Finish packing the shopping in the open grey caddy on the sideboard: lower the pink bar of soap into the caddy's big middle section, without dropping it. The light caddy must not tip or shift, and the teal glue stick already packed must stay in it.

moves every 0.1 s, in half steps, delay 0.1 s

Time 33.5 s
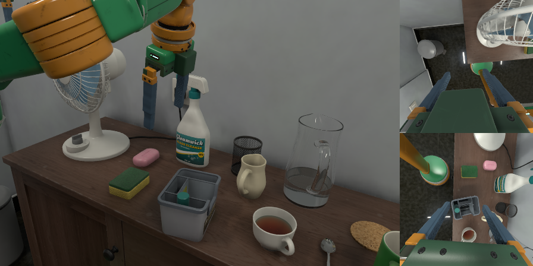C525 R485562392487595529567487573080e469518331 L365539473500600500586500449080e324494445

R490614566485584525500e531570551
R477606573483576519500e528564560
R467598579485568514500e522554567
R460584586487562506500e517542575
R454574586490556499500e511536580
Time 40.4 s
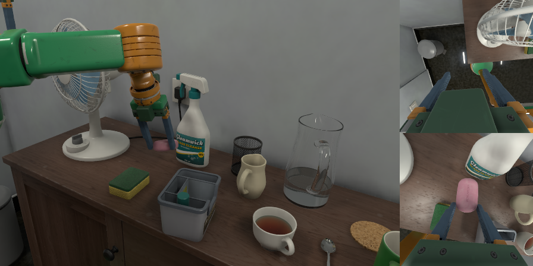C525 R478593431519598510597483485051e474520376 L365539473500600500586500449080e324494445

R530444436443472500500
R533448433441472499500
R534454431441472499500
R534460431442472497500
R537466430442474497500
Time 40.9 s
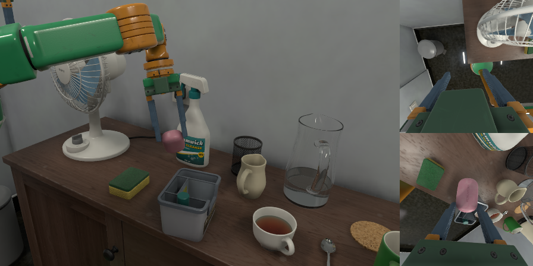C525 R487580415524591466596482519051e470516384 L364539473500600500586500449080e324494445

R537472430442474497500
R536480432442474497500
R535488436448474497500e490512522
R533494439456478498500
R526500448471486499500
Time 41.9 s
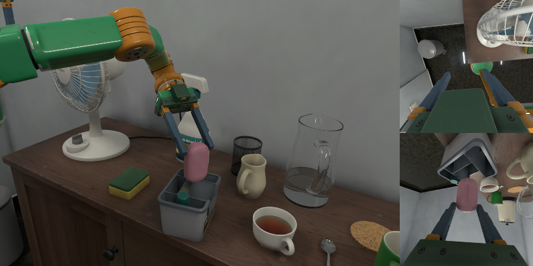C525 R501576391542557430586500551051e469519387 L365539473500600500586500449080e324494445

R498498499
hold
R501504496
R505512491498500499500
R507524492
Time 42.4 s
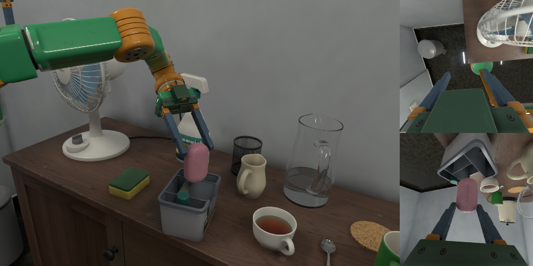C525 R502577391542557429586500551051e469520387 L364539473500600500586500449080e324494445

R504538495
R501550498
R498556499
R498554499
R498548499
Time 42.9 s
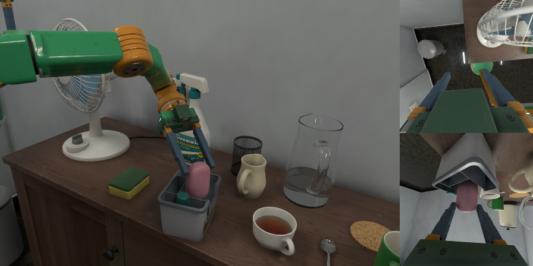C525 R502590391542556429586500551051e468528390 L365539473500600500586500449080e324494445

R499536497
R499522497
R499514497
R499508497
hold
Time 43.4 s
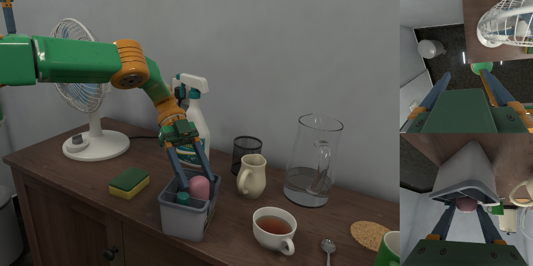C525 R503596391542557429586500551051e466533392 L364539473500600500586500449080e324494445

R496500499
hold
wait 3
R499500497
R499502497500500500510
R499502497500500500506
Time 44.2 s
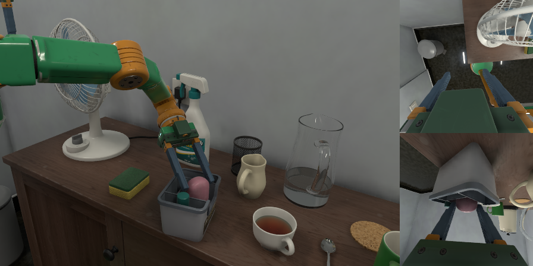C525 R502596391542557429586500551054e466533392 L365539473500600500586500449080e324494445

R499498497
R499486497
R501470498
R506452502
R511436506
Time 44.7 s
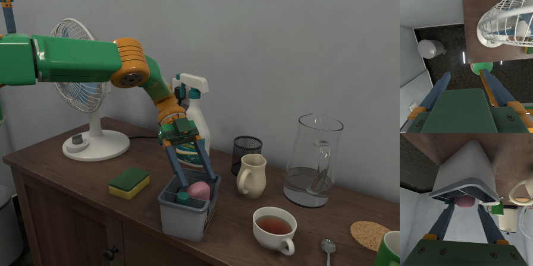C525 R503592391542557429586500551057e467529391 L364539473500600500586500449080e324494445

R520422511
R529416514500500500523
R531428515
R525448513
R515474507
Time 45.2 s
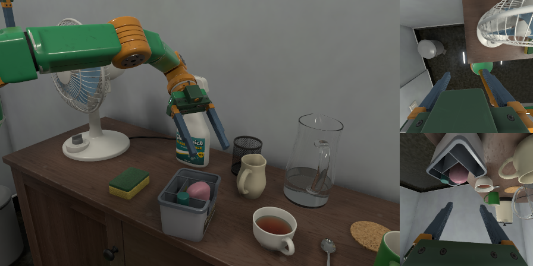C525 R509574395541558429586500551080e466522392 L364539473500600500586500449080e324494445

R504490501
hold
hold
hold
hold
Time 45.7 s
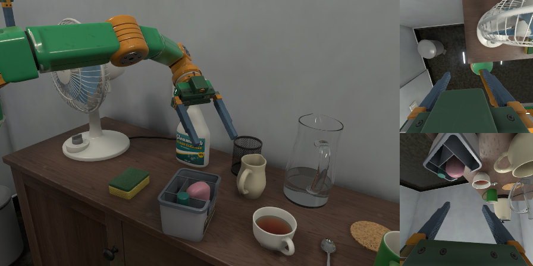C525 R511571396542557429586500551080e465522393 L364539473500600500586500449080e324494445

hold
hold
hold
hold
hold
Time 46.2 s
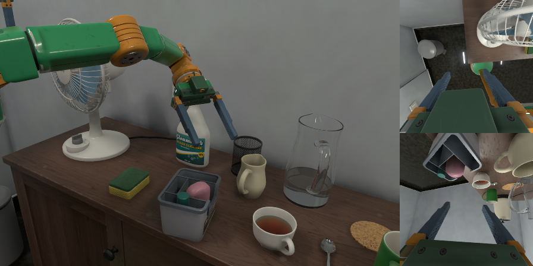C525 R511572396542557429586500551080e465522393 L364539473500600500586500449080e324494445

hold
hold
hold
hold
hold
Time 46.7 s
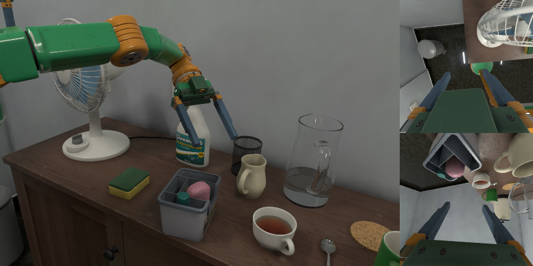C525 R511572396542557429586500551080e465522393 L364539473500600500586500449080e324494445

done
